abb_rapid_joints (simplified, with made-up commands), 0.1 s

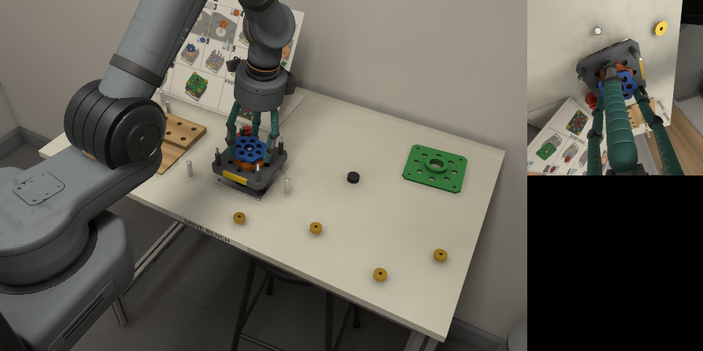R joints 10 -2 39 114 7 34 38, 556 -32 89, 0 14 -99, -94 -35 -5, 75. Torso joints 844. Base. Camera -147 -461 781, 63 36 -69, 49 -87 0
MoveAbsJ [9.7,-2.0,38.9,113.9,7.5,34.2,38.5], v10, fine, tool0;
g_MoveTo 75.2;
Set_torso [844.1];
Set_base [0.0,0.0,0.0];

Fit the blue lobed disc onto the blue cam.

MoveAbsJ [9.5,-2.0,38.8,113.9,7.5,34.2,38.8], v20, fine, tool0;
g_MoveTo 69.0;
